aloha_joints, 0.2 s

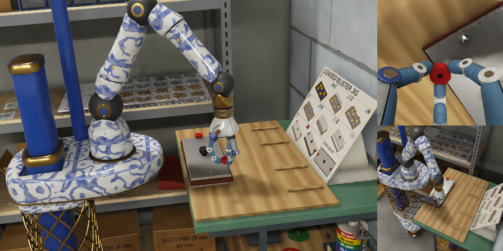R joints 5 21 -17 120 9 41 -148, 422 -135 92, 0 0 -100, -49 87 0, 25, tips 0 -19 146, 18 10 147, -18 10 146. Torso joints 543. Base. Camera 195 -1430 766, 8 92 -39, 99 -12 -6
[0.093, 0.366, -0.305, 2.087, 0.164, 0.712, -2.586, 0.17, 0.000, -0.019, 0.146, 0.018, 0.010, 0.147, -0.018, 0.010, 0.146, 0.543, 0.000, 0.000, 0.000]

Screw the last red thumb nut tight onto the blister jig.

[0.149, 0.289, -0.268, 2.204, 0.116, 0.666, -2.795, 0.07, 0.000, -0.013, 0.144, 0.011, 0.006, 0.144, -0.013, 0.007, 0.143, 0.543, 0.000, 0.000, 0.000]
